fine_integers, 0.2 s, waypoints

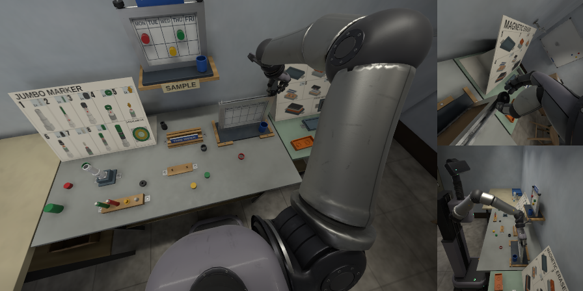R 563 -342 1008, 1 0 -100, 18 -98 0, 29, tips 14 18 104, 20 60 105, 6 60 105, -9 36 47. Base. Head -12 59. Camera 118 -15 1410, 50 -10 -86, -20 -98 0
56311,-34225,100824,31253,2809,102,2916,1353,1835,10395,1982,6034,10489,565,5988,10455,-901,3564,4709,0,0,0,-2055,10282

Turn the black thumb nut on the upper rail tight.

56203,-34090,100829,29170,11719,-17,2885,1347,1922,10356,1979,6125,10490,549,6045,10453,-904,3567,4701,2,-12,1,-2054,10283
